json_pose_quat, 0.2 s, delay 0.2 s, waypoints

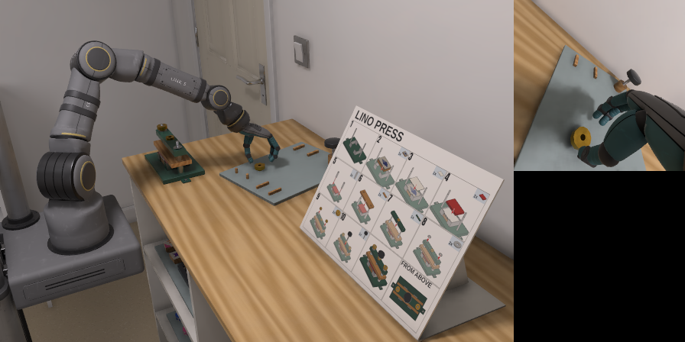R 564 97 993, 0 0 -100, 96 -27 0, 42, tips 12 12 104, 20 67 105, 5 67 105. Base. Camera -3 -1245 1652, 34 83 -43, 91 -41 -7
{"arm": {"position": [0.564, 0.097, 0.993], "rotation": [0.000, -0.795, -0.606, 0.000], "gripper": 0.042, "thumb": [0.012, 0.012, 0.104], "index": [0.020, 0.067, 0.105], "middle": [0.005, 0.067, 0.105]}, "base": [0.000, 0.000, 0.000]}

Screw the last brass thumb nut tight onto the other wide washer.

{"arm": {"position": [0.560, 0.101, 0.972], "rotation": [0.001, -0.799, -0.602, 0.000], "gripper": 0.043}}
